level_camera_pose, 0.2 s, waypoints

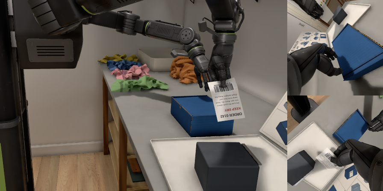R 221 195 777, 16 76 -63, -17 65 74, 0, tips 12 34 104, 16 43 104, 4 42 105, -10 38 103, -23 53 92. L 234 273 1058, 21 98 2, -29 4 96, 36, tips 13 -15 104, 18 -64 106, 3 -64 105, -11 -64 102, -23 -66 92. Base. Camera 390, 1 28 96, 100 -3 0
R555549444516576437483565574000t500500500i500500500m500500500r500500500l500500500 L559568514521598502471504596036t500500500i500500500m500500500r500500500l500500500 B500500500

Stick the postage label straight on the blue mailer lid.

R554550458546573450450568554000t500518492i500491496m500494497l500501500 Li500499500l500499500
